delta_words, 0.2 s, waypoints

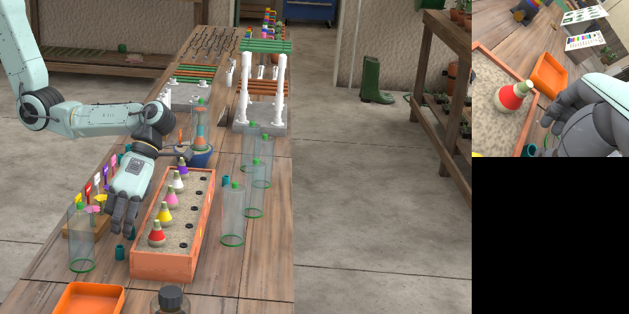R -215 726 1357, -21 98 -1, -21 -5 -98, 29, tips 20 32 149, 31 80 150, 8 80 150, -14 49 80. Base. Camera 817, 2 37 93, 100 -5 0

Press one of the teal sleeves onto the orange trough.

R down 4 tipaway 0 open 1t500500500i500500500m500500500r500500500
